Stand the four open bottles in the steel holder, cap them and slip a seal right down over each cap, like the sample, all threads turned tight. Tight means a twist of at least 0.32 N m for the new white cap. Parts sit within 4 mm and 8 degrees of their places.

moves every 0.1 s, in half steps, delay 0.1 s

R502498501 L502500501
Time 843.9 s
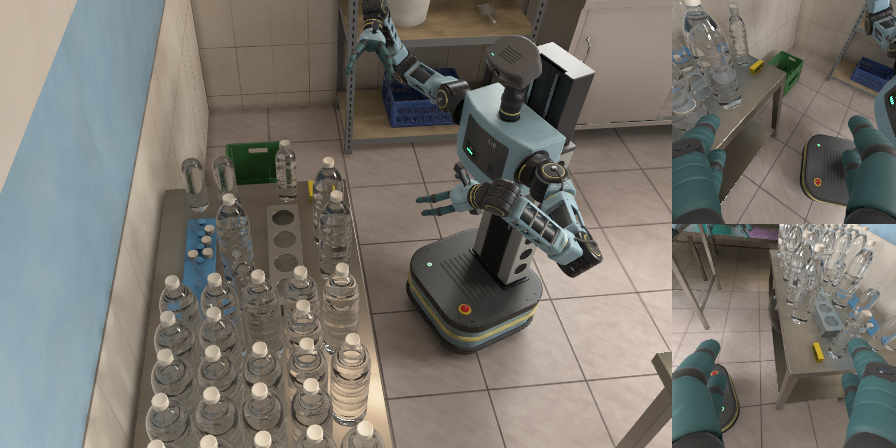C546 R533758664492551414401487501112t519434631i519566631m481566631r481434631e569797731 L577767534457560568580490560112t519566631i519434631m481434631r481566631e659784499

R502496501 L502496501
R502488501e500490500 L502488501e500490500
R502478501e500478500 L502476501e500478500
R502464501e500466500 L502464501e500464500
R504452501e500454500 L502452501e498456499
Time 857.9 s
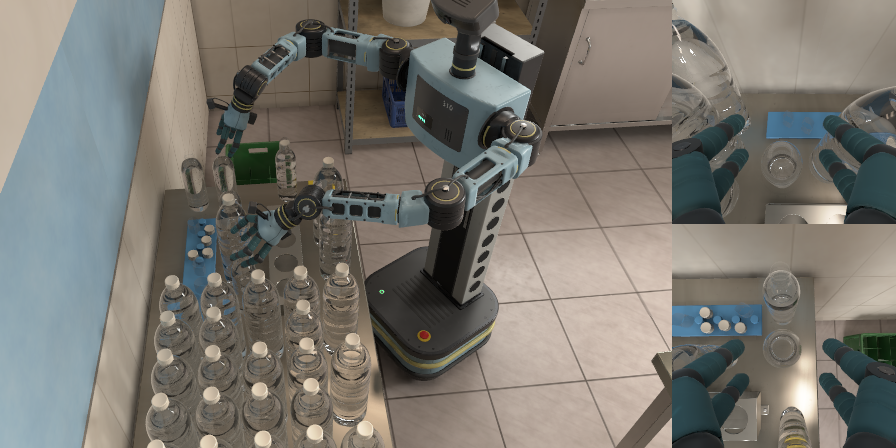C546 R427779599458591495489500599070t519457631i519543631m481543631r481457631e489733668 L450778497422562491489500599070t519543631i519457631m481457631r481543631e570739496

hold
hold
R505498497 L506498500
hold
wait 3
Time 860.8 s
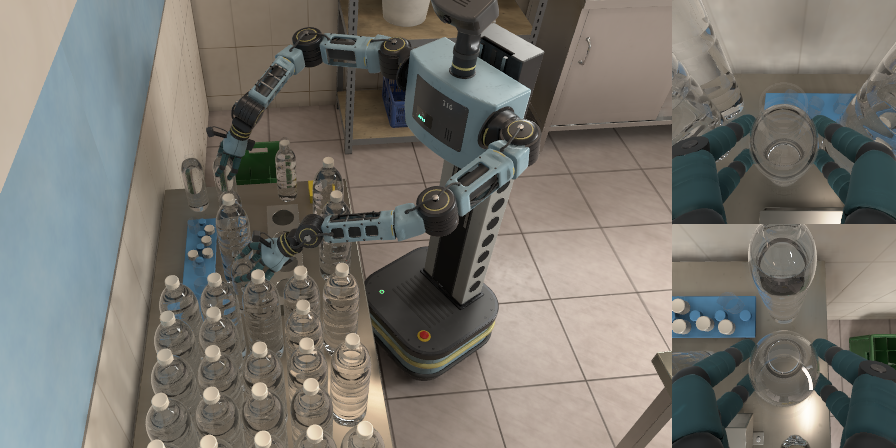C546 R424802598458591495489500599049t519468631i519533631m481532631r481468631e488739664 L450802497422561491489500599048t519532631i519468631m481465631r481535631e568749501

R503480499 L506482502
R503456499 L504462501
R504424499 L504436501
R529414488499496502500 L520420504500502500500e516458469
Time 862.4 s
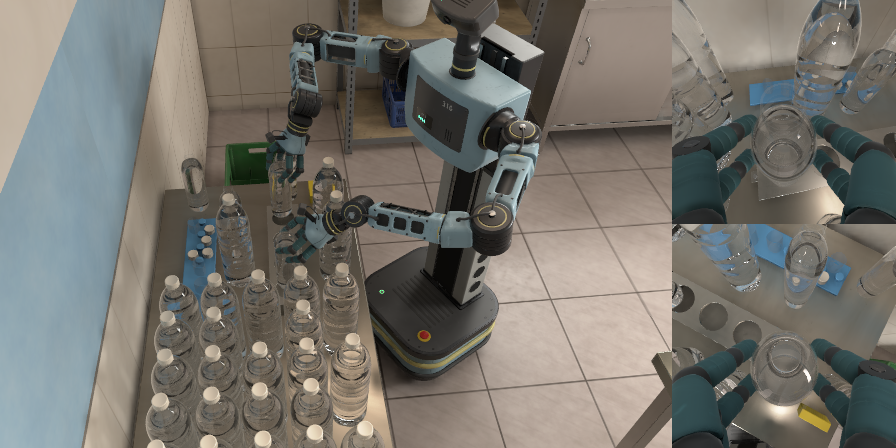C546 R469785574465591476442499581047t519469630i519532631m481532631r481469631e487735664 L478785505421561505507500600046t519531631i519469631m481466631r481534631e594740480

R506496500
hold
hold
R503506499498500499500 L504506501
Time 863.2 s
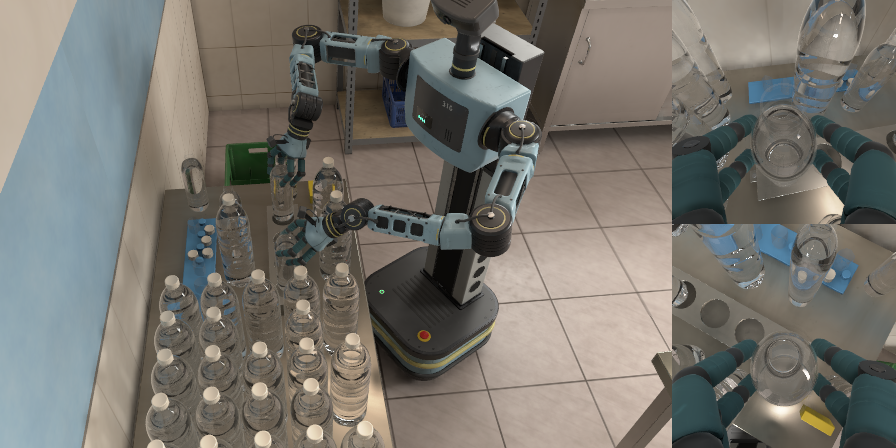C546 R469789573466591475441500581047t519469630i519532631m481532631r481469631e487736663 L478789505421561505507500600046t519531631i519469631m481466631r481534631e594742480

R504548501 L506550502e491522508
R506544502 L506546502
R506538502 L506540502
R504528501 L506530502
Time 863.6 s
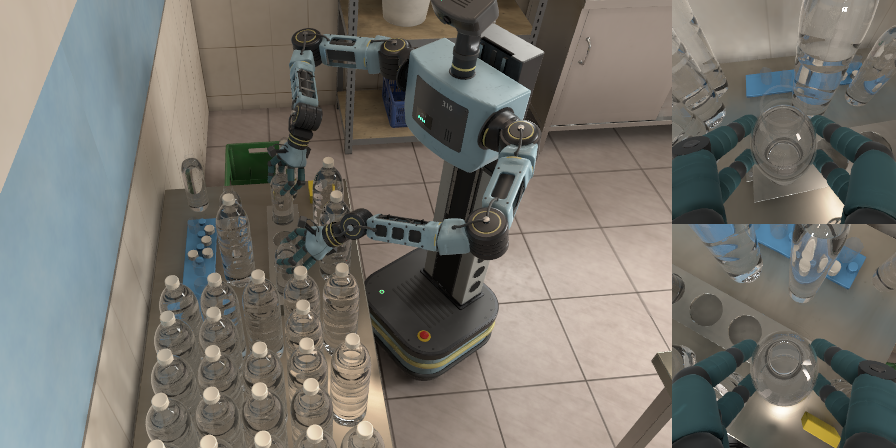C546 R469796573466591475441500581047t519469630i519532631m481532631r481469631e487739663 L477796505421561506507500600046t519531631i519469631m481466631r481534631e593746481

R504520501 L506522502
R504510501
hold
hold
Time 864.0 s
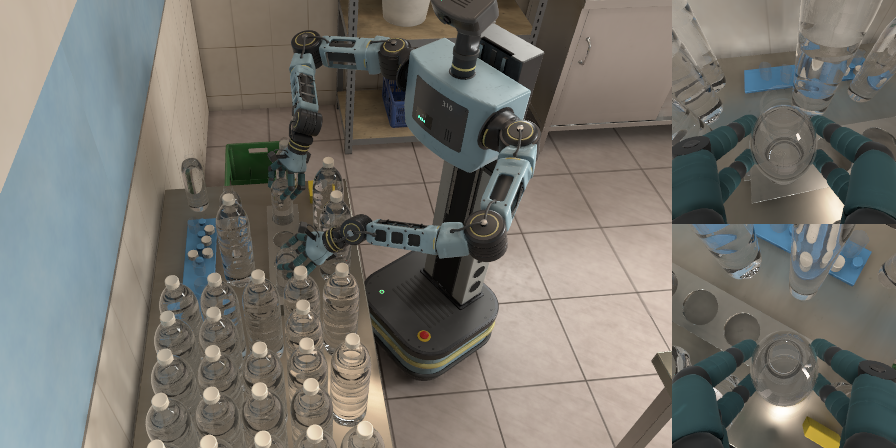C546 R469801573466591475441500581047t519469630i519532631m481532631r481469631e487740663 L477801505421561505507500600046t519531631i519469631m481466631r481534631e593748482

R504494501
hold
hold
hold
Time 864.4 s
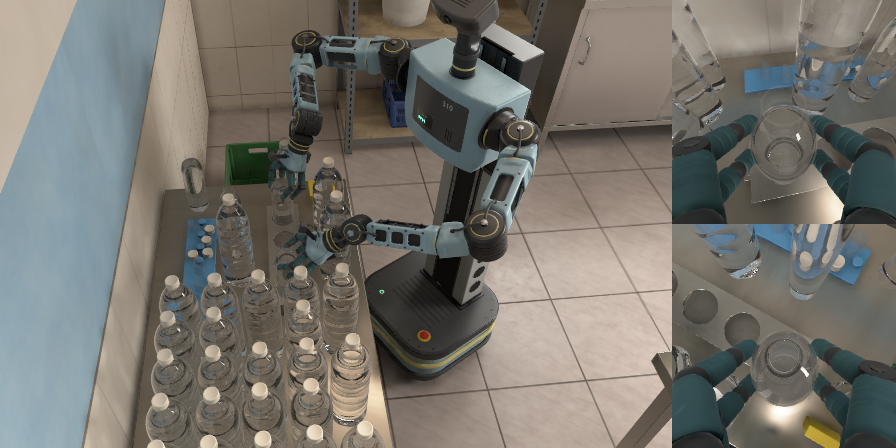C546 R469801573466591475441500581047t519469630i519532631m481532631r481469631e487740663 L478801505421561505507500600046t519531631i519469631m481466631r481534631e593748482

hold
hold
hold
hold
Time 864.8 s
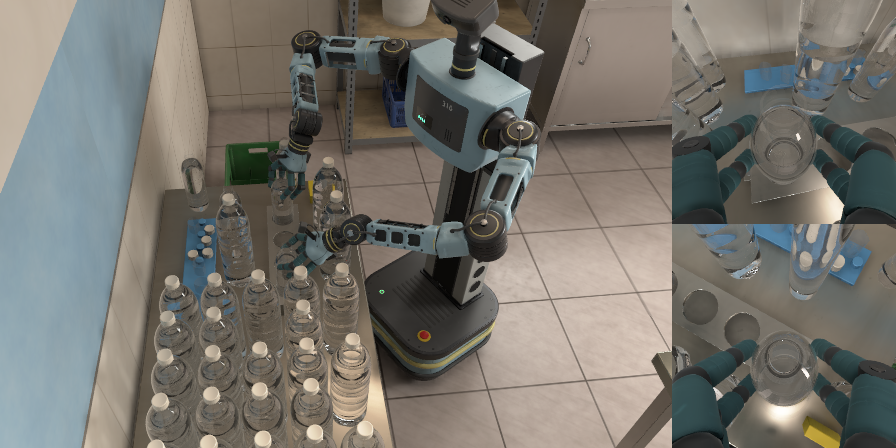C546 R469801573466591475441500581047t519469630i519532631m481532631r481469631e487740663 L477801505421561505507500600046t519531631i519469631m481466631r481534631e593748482

Rt500507499m500489498r500510498 Li500510498m500513498
R504500501t500503500i500494499m500495499r500505499 L504500501t500497499i500505499m500506499r500494499
Rt500499500i500501500m500501500r500499500 Lt500501500i500499500m500499500r500501500
R504502499t500498500i500503500m500503500r500498500 Lt500503500i500498500m500498500r500503500
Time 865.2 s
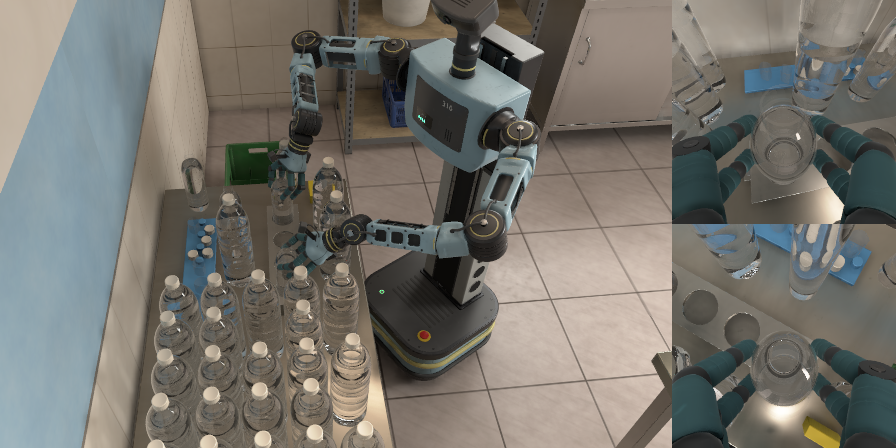C546 R469801573466591475441500581048t519468631i519532631m481532631r481469631e487740663 L477801505421561505507500600046t519531631i519468631m481466631r481534631e593748482

Rt500496500i500505500m500504500r500496500 Lt500504500i500496500m500496500r500504500
Rt500490500i500510500m500511500r500489500 Lt500511500i500489500m500490500r500510500
Rt500488500i500511500r500489500 Lt500512500i500488500m500490500
Rt500492500i500508500m500507500r500492500 Lt500508500m500495500r500505500
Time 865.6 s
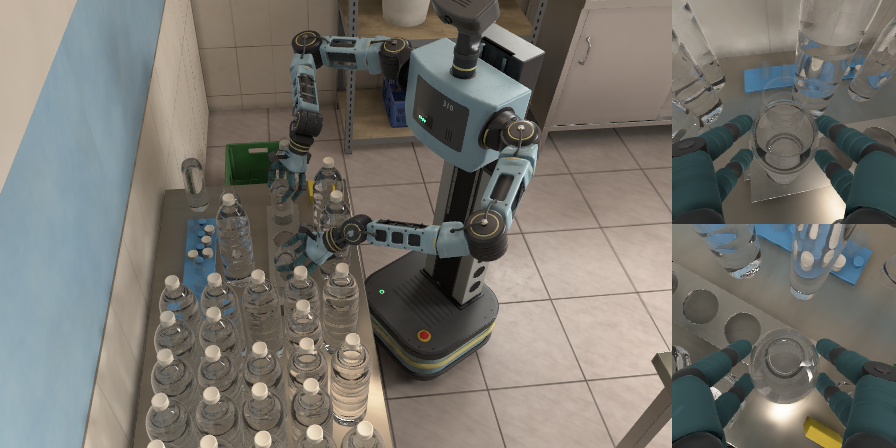C546 R469801573466591475441500581061t519461631i519539631m481538631r481463631e487741662 L478801505421561505507500600060t519538631i519462631m481460631r481541631e593748482

Rt500498500i500503500 Lt500502500i500497500r500501500
hold
Ri500499500
hold
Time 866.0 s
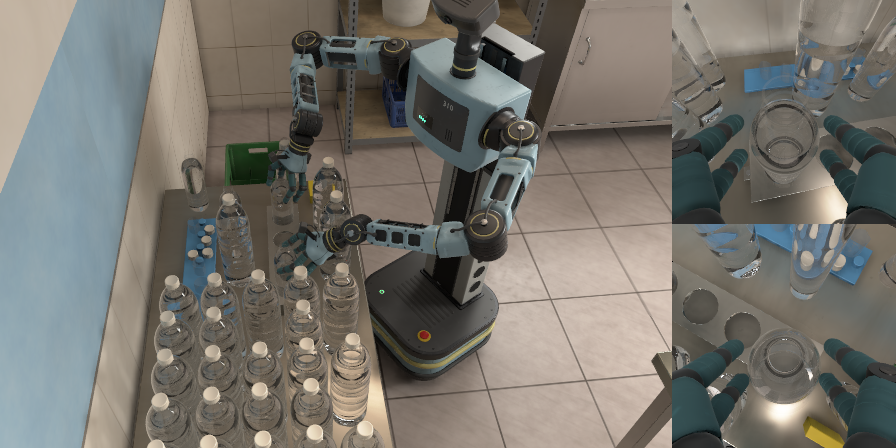C546 R470801573466591475441500581071t519456631i519544631m481543631r481457631e487741662 L478801505421561505507500600071t519543631i519456631m481456631r481544631e593748482

hold
hold
hold
R502488501 L502488501
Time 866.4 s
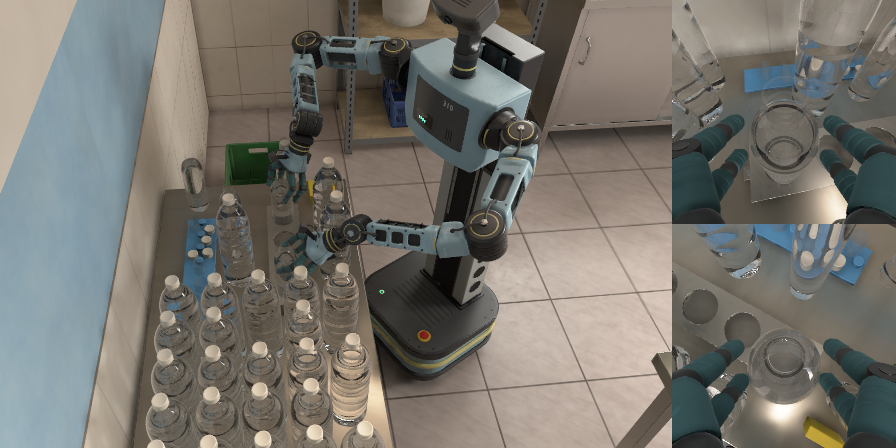C546 R469801573466591475441500581071t519457631i519543631m481543631r481457631e487741662 L478801505421561505507500600071t519543631i519456631m481456631r481544631e593748482

R502474501 L502472501
R502444501 L502442501
R502414501 L502410501
R492390498 L509384499497500495500e504432487
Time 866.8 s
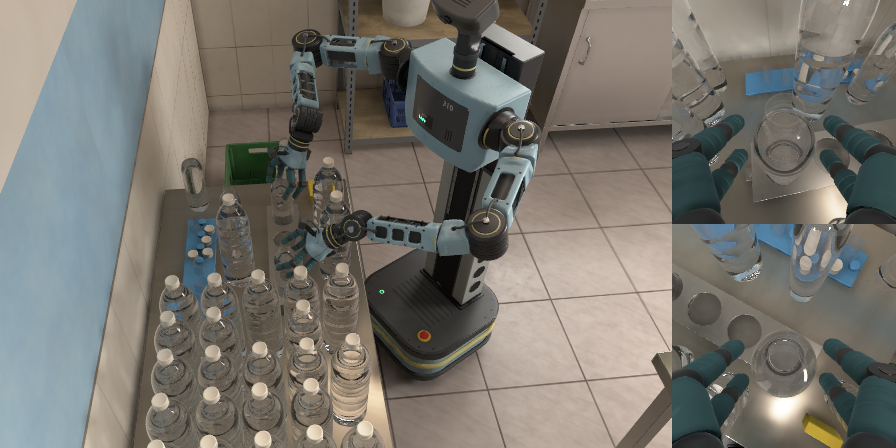C546 R469796573466591475441500581070t519457631i519543631m481543631r481457631e487740663 L478796505421561505507500600071t519543631i519456631m481456631r481544631e593747481

R479382493500498500500 L521368498492500485500
R440406483501494498500 L554374494482502465500
R393446468503488499500e485482462 L598392489469504438500
R360480458503482499500e481492442 L640418481462506427500
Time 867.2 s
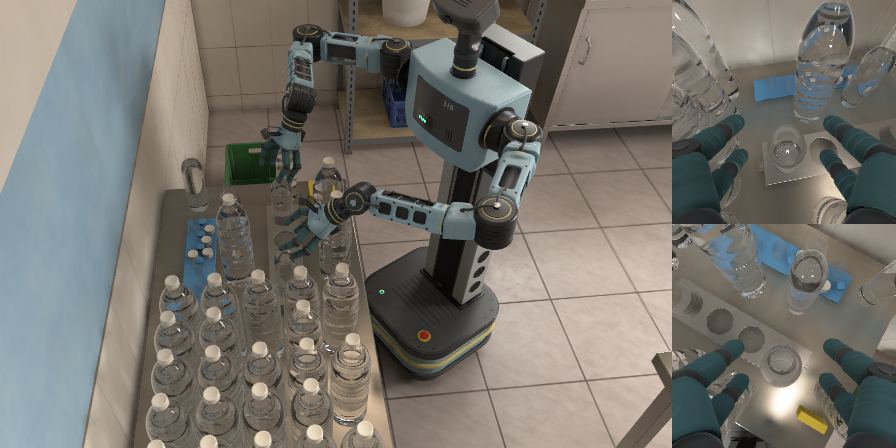C546 R466781572466591475440500580070t519457631i519543631m481543631r481457631e487735662 L480779505425567503507503600071t519543631i519456631m481456631r481544631e594735479

R351496453499478502500e482498438 L667444475461508431500
R374500460499478504500 L675468471467508446500
R408500471496482505500 L669486469472506462500
R445500483498488506500 L641498473481502475500
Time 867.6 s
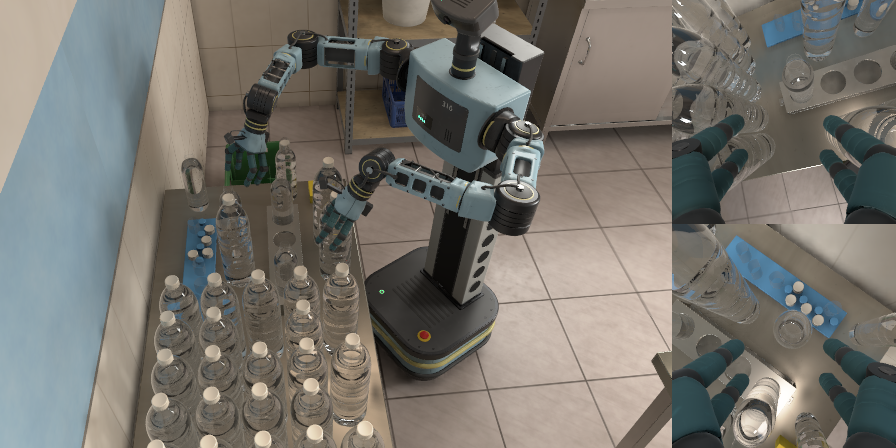C546 R442779564471591472431501572070t519457631i519543631m481543631r481457631e484734653 L508768500455588488515521596071t519543631i519456631m481456631r481544631e601722477

L605506480488502486500
L564506489494500492500
L533506494
hold
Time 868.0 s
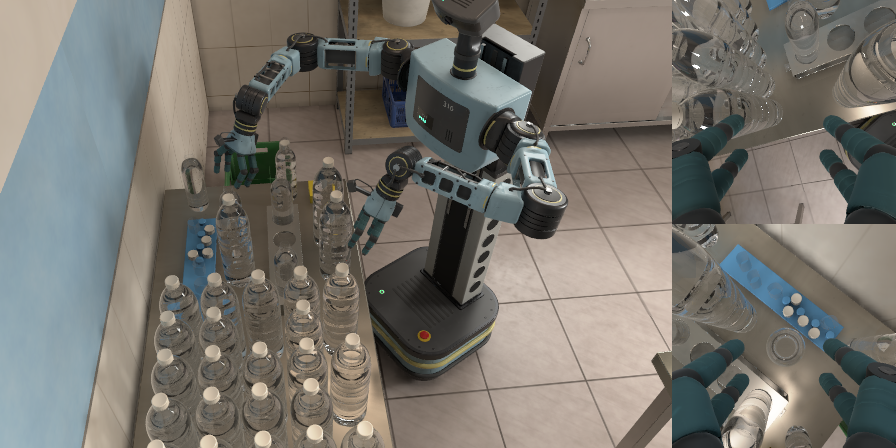C546 R437778562471591470428500569070t519457631i519543631m481543631r481457631e483734649 L524768497462590482518527595071t519543631i519456631m481456631r481544631e614721475

hold
hold
R502498501
R501502498 L502498501
R495512494
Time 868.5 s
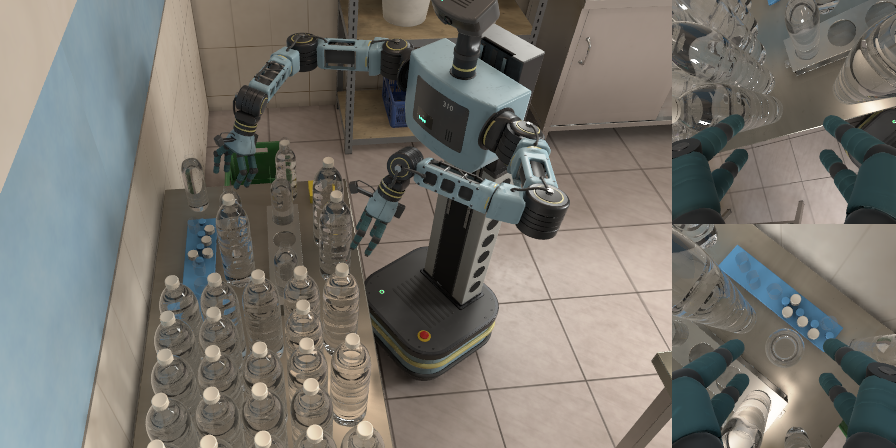C546 R436779562470591470428500569070t519457631i519543631m481543631r481457631e483734649 L525769497462591481518527595071t519543631i519456631m481456631r481544631e615722475

R488530490
R487556488
R489576488
R494590494498500499500
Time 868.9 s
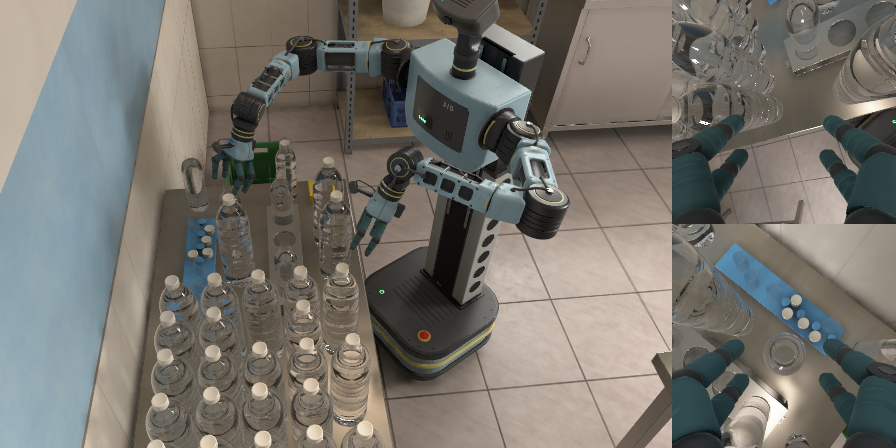C546 R435784560471591470428500569070t519457631i519543631m481543631r481457631e483736647 L525769497463591481518527595071t519543631i519456631m481456631r481544631e615722475

R497588497
R502578501
R502560501e501518490
R504536501
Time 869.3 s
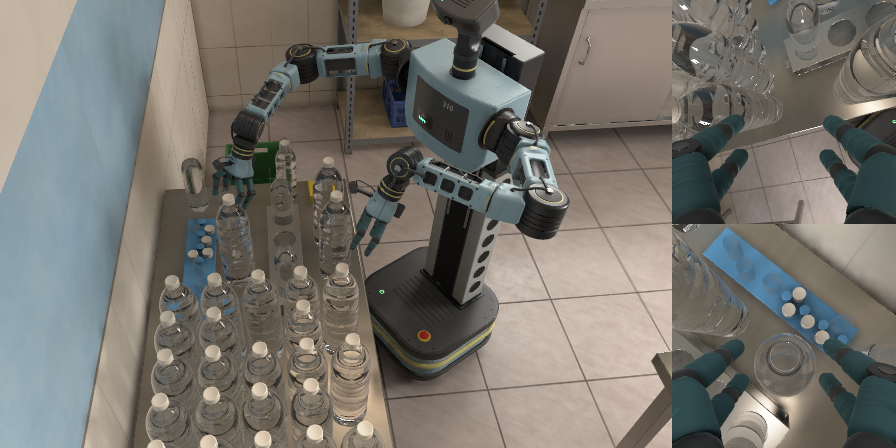C546 R434798560471591469428500569070t519457631i519543631m481543631r481457631e483742646 L525769497463591481518527595071t519543631i519456631m481456631r481544631e615722475

R502516501
hold
hold
hold
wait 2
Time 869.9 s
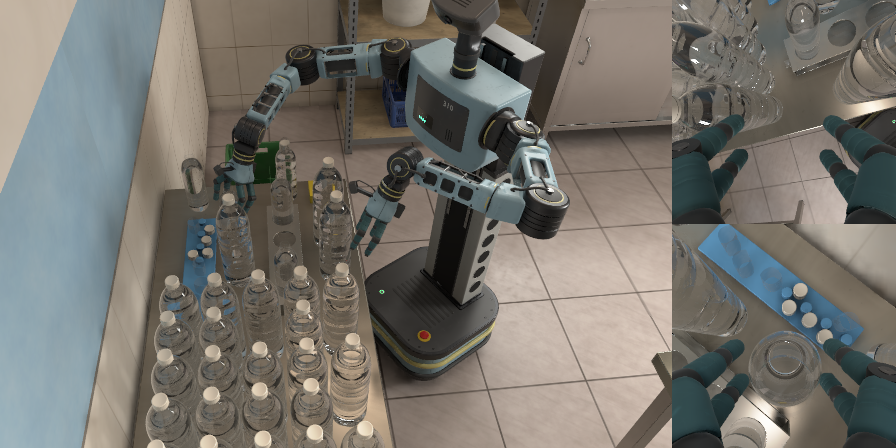C546 R434802560471590469428500569070t519457631i519543631m481543631r481457631e483742645 L525769497463591481518527595071t519543631i519456631m481456631r481544631e615721475

R501498503
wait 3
Rt500508500i500493500m500493500r500507500
Rt500513500i500488500m500488500r500512500
Rt500513500i500488500r500512500
Rt500512500i500488500m500488500r500512500
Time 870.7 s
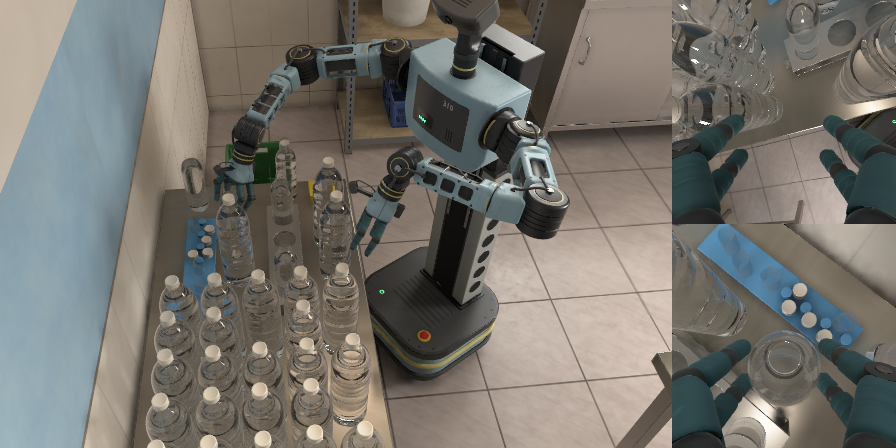C546 R434802560471590469428500569055t519465631i519537631m481536631r481464631e483742645 L525769497463591481518527595071t519543631i519456631m481456631r481544631e615721475

Rt500501500i500498500m500498500r500502500
Rt500504499i500492499m500492499r500507499
R501500503t500508498i500486497m500486497r500512497
Rt500510498i500485497m500485497r500514497
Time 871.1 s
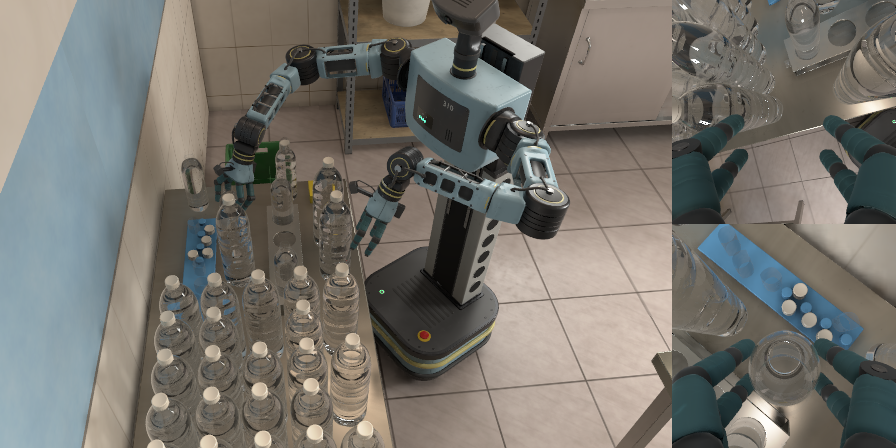C546 R434802560471590469428500569051t519467631i519534631m481533631r481467631e483742645 L525769497463591482518527595071t519543631i519456631m481456631r481544631e615721475

R501496503
R501486503
R501470503
R502440501
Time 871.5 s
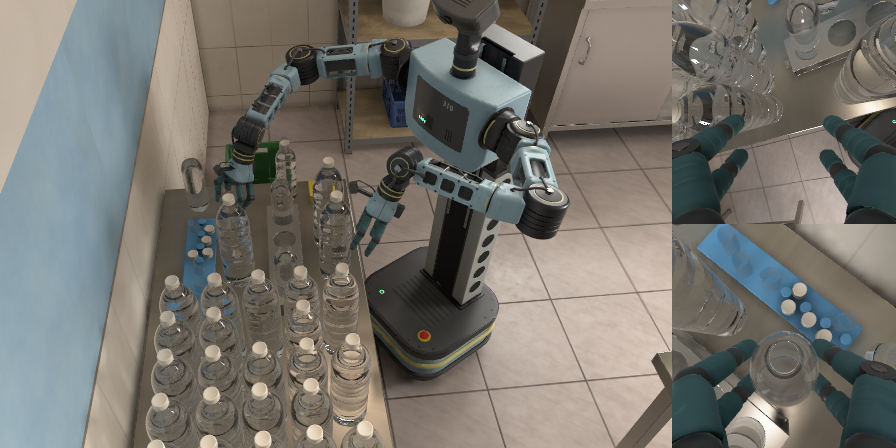C546 R433802560471591469428500569048t519469630i519533631m481532631r481468631e483742645 L525769497463591482518527595071t519543631i519456631m481456631r481544631e615721475

R513416493500498500500
R544414474502494501500
R579430449502490501500
R612452422502480501500e496486461
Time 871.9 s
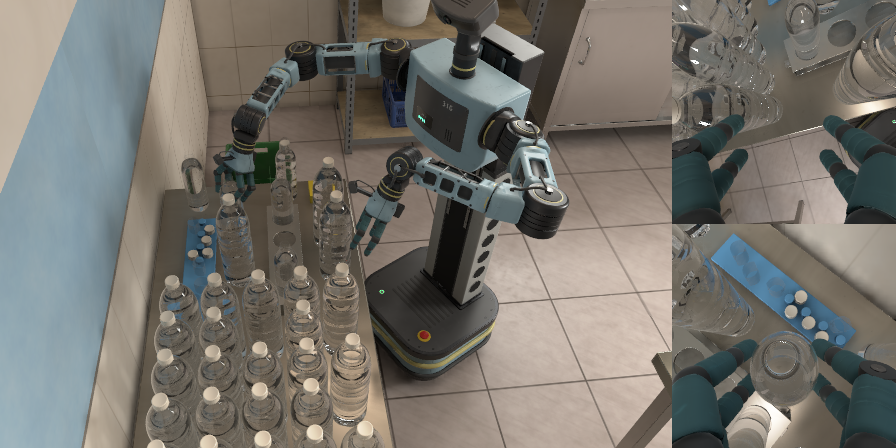C546 R436790558471591469427500568047t519469630i519532631m481532631r481468631e483739646 L525769497463591481518527595071t519543631i519456631m481456631r481544631e615721475

R630466407500472500500e495486448
R637474398500464500500e497488436
R634480401500462500500e500496433
R620488412500464500500e503500432
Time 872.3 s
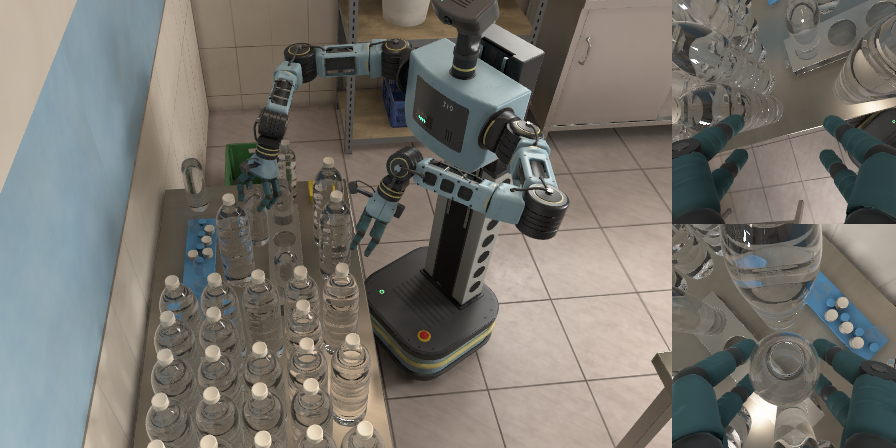C546 R456785543476591466417499556049t519468631i519533631m481533631r481468631e482737639 L525769497463591481518527595071t519543631i519456631m481456631r481544631e615721475

R601496427498470499500e505504439
R573502447499478497500e505502451
R549502465498486499500
R528500484
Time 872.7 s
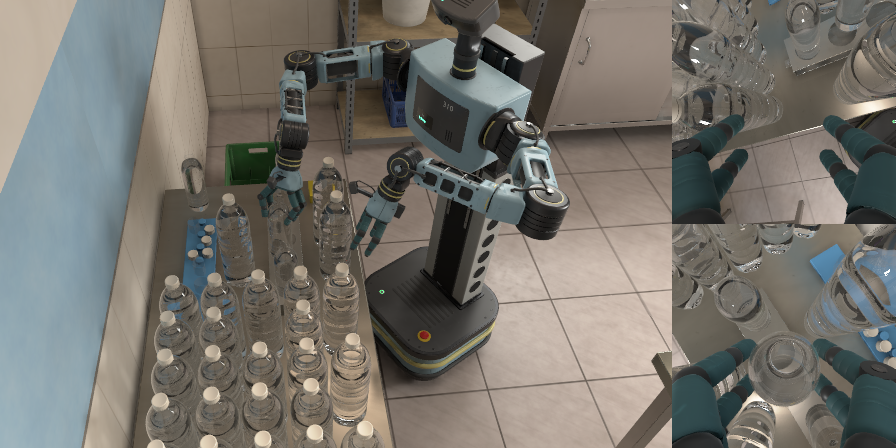C546 R472785531482591462409500542049t519468631i519533631m481533631r481467631e483737629 L525769497463591482518527595071t519543631i519456631m481456631r481544631e615722475

hold
hold
hold
hold
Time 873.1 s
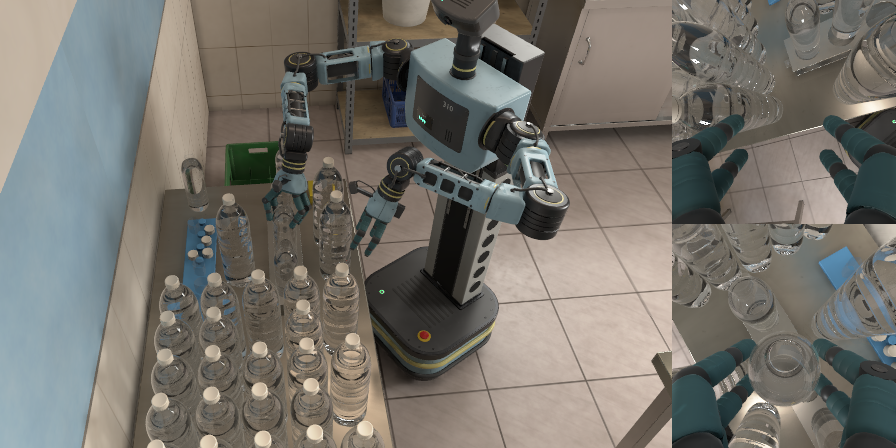C546 R474786529483591462409500540050t519468631i519534631m481533631r481467631e483737627 L525769497463591482518527595071t519543631i519456631m481456631r481544631e615722475

R501504498
R499516496501500498500
R499528496
R501536498
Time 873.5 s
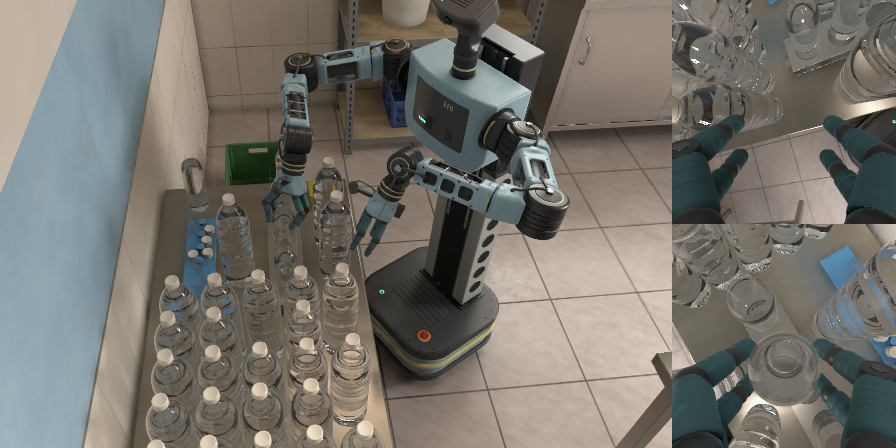C546 R474787529483591462408500540050t519468631i519534631m481533631r481467631e483738627 L525769497463591482518527595071t519543631i519456631m481456631r481544631e615722475

R502544501
R503548503
R503546505
R503538505
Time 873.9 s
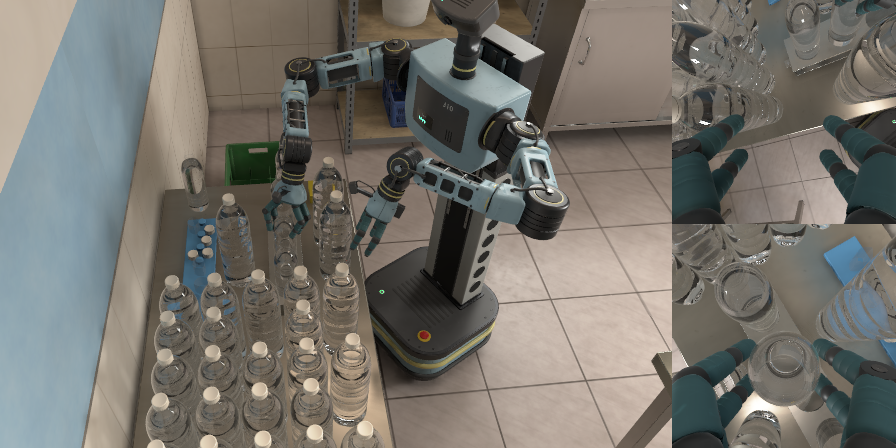C546 R474795528484591462408500540050t519468631i519534631m481533631r481467631e484741626 L525769497463591482518527595071t519543631i519456631m481456631r481544631e615722475

R501530503
R501520503
R501512503
hold
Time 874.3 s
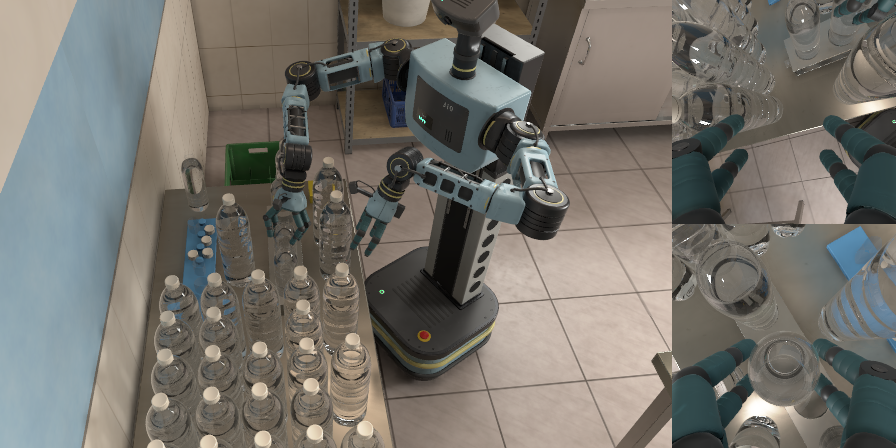C546 R474801528484591462409500540050t519468631i519534631m481533631r481467631e484744626 L525769497463591482518527595071t519543631i519456631m481456631r481544631e615722475

hold
hold
hold
R501496503
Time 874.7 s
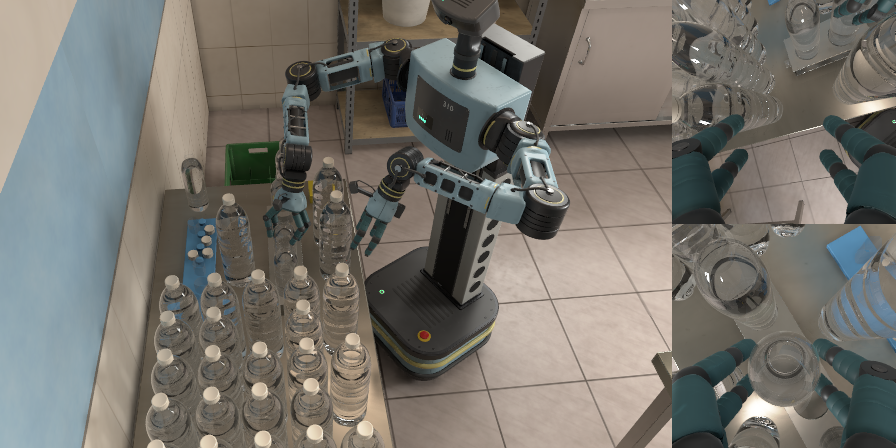C546 R474801528484591462409500540050t519468631i519534631m481533631r481467631e484744626 L525769497463591482518527595071t519543631i519456631m481456631r481544631e615722475

hold
hold
hold
hold
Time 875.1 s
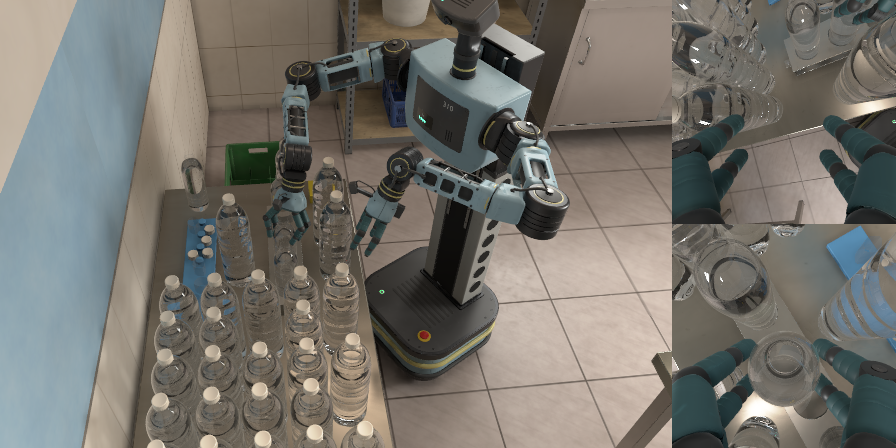C546 R474801529484591462408500540050t519468631i519534631m481533631r481467631e484744626 L525769497463591482518527595071t519543631i519456631m481456631r481544631e615722475

hold
hold
hold
hold
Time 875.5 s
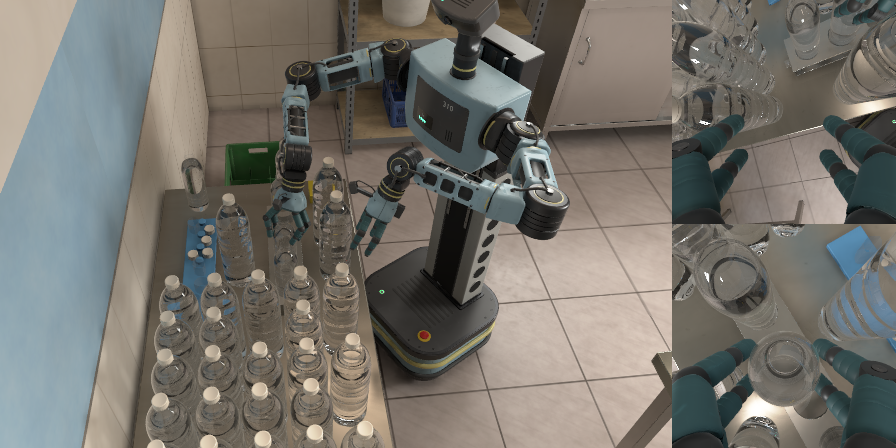C546 R474801529484591462408500540050t519468631i519534631m481533631r481467631e484744626 L525769497463591482518527595071t519543631i519456631m481456631r481544631e615722475

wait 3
R501498503t499507499i501488498m501488498r501511498
R502500501t500503500i500496500m500496500r500504500
R504502501t500499500i500501500m500501500r500499500
Rt500497500i500503500m500503500r500497500
Rt500495500i500504500m500504500r500495500
Rt500489500i500509500m500509500r500490500
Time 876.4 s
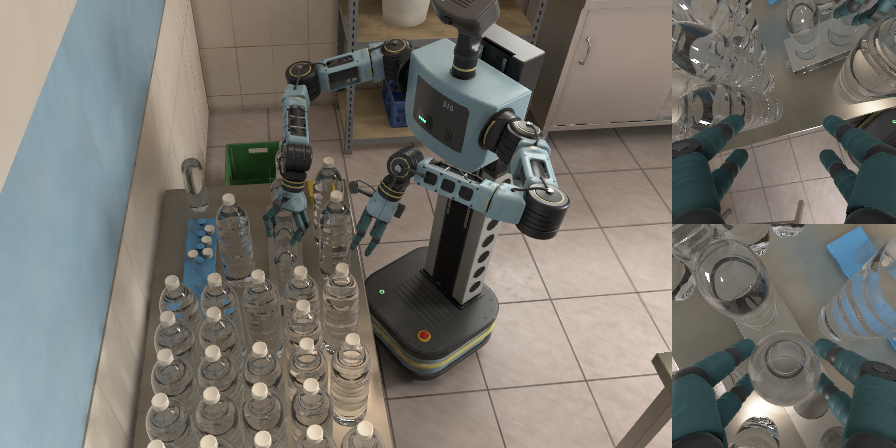C546 R474801528483591462409500540053t519466631i519536631m481535631r481466631e484744626 L525769497462591481518527595071t519543631i519456631m481456631r481544631e615722475

Rt500491500i500509499m500510499r500492500
Rt500495500i500506500m500506500
Ri500501500m500502500
Rm500499500
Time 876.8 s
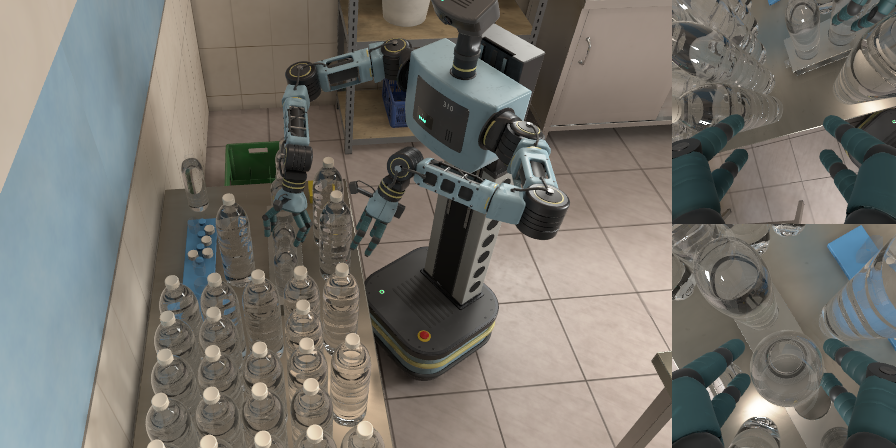C546 R474801528484591462408500540071t519457631i519544631m481544631r481458631e484744626 L525769497463591482518527595071t519543631i519456631m481456631r481544631e615722475

hold
hold
hold
hold
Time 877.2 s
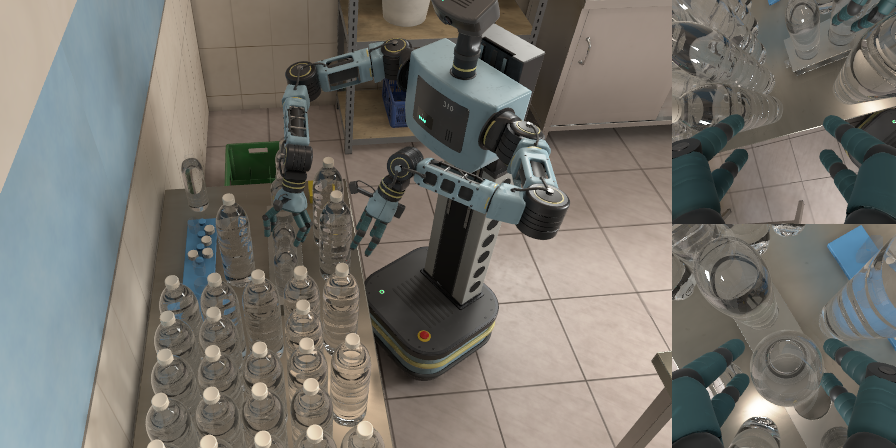C546 R474801528484591462408500540070t519457631i519544631m481543631r481457631e484744626 L525769497463591482518527595071t519543631i519456631m481456631r481544631e615722475

R499496502
R501486503
R501470503
R502442501
R502414501
